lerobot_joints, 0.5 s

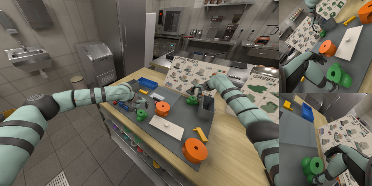R joints 64 48 -27 49 80 -72 16, 696 -390 101, 0 0 -100, 99 11 0, 68, tips 13 -1 105, 18 80 105, 4 79 105. L joints 85 43 -76 91 91 -55 30, 547 6 98, 0 0 -100, -58 82 0, 68, tips 13 1 104, 18 -79 105, 4 -80 106. Torso joints 232. Base. Camera 158 2 548, 78 3 -63, 3 -100 -1
{"right_j1.pos": 64.1, "right_j2.pos": 48.0, "right_j3.pos": -26.9, "right_j4.pos": 49.0, "right_j5.pos": 79.6, "right_j6.pos": -72.3, "right_j7.pos": 15.7, "right_grip.pos": 85, "right_thumb_x.pos": 12.9, "right_thumb_y.pos": -1.4, "right_thumb_z.pos": 104.6, "right_index_x.pos": 17.8, "right_index_y.pos": 79.5, "right_index_z.pos": 105.3, "right_middle_x.pos": 3.8, "right_middle_y.pos": 79.4, "right_middle_z.pos": 104.9, "left_j1.pos": 84.6, "left_j2.pos": 42.6, "left_j3.pos": -75.8, "left_j4.pos": 91.2, "left_j5.pos": 90.6, "left_j6.pos": -54.7, "left_j7.pos": 29.8, "left_grip.pos": 84, "left_thumb_x.pos": 13.0, "left_thumb_y.pos": 1.1, "left_thumb_z.pos": 104.3, "left_index_x.pos": 18.2, "left_index_y.pos": -79.0, "left_index_z.pos": 105.2, "left_middle_x.pos": 3.6, "left_middle_y.pos": -79.8, "left_middle_z.pos": 105.6, "t1.pos": 232.5, "forward.pos": 0.0, "left.pos": 0.0, "turn_left.pos": 0.0}

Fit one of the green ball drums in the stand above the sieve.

{"right_j1.pos": 67.1, "right_j2.pos": 45.6, "right_j3.pos": -25.0, "right_j4.pos": 40.7, "right_j5.pos": 84.6, "right_j6.pos": -72.8, "right_j7.pos": 0.6, "right_grip.pos": 85, "right_thumb_x.pos": 12.9, "right_thumb_y.pos": -1.3, "right_thumb_z.pos": 104.7, "right_index_x.pos": 17.8, "right_index_y.pos": 79.7, "right_index_z.pos": 105.3, "right_middle_x.pos": 3.8, "right_middle_y.pos": 79.6, "right_middle_z.pos": 104.9, "left_j1.pos": 84.6, "left_j2.pos": 42.6, "left_j3.pos": -75.8, "left_j4.pos": 91.2, "left_j5.pos": 90.6, "left_j6.pos": -54.7, "left_j7.pos": 29.8, "left_grip.pos": 84, "left_thumb_x.pos": 13.1, "left_thumb_y.pos": 1.0, "left_thumb_z.pos": 104.4, "left_index_x.pos": 18.1, "left_index_y.pos": -79.2, "left_index_z.pos": 105.2, "left_middle_x.pos": 3.6, "left_middle_y.pos": -80.0, "left_middle_z.pos": 105.6, "t1.pos": 232.4, "forward.pos": 0.0, "left.pos": 0.0, "turn_left.pos": 0.0}
